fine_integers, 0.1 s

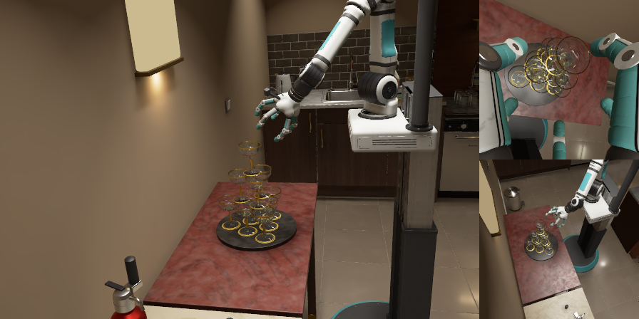R 458 131 489, 63 -20 -75, -51 -84 -21, 120, tips 0 -68 147, 64 -21 147, 40 56 147, -40 55 147, -64 -21 147. Camera 247 1717 954, 20 -92 -35, -98 -18 -8
45845,13122,48946,-27939,8961,-11075,12037,0,-6840,14688,6417,-2076,14667,4002,5561,14690,-3954,5488,14660,-6428,-2105,14664

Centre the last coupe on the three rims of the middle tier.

44464,14689,50406,-27834,9195,-11257,12032,0,-6823,14690,6431,-2062,14709,4031,5611,14694,-3975,5468,14706,-6401,-2125,14711
